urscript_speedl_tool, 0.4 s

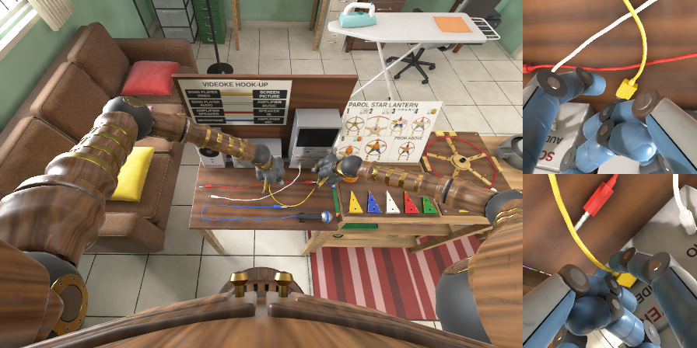R 281 946 553, -17 88 45, 2 -45 89, 0, tips 0 21 148, 13 -1 180, 0 -24 106, -8 0 178. L 69 939 516, 27 94 20, -77 34 -54, 0, tips 0 -21 147, 20 0 179, 0 25 106, -19 0 179. Base. Head 0 60. Camera 1009, 0 87 49, 100 0 0

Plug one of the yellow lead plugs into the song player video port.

speedl(in_tool([-0.001, 0.017, 0.010, 0.00, 0.00, 0.00]), a=5) # right
rq_move(255) # right
set_thumb([0.000, 0.000, 0.000]) # right
set_index([-0.003, 0.009, -0.002]) # right
set_middle([0.000, 0.000, 0.000]) # right
set_ring([-0.032, 0.004, 0.015]) # right
speedl(in_tool([0.000, 0.000, 0.000, 0.00, 0.00, 0.00]), a=5) # left
rq_move(255) # left
set_thumb([0.000, 0.001, -0.003]) # left
set_index([0.000, 0.000, 0.000]) # left
set_middle([0.000, 0.000, 0.000]) # left
set_ring([0.000, 0.000, 0.000]) # left
set_base([-0.001, 0.000, -0.002])
set_head([0.00, 0.00])
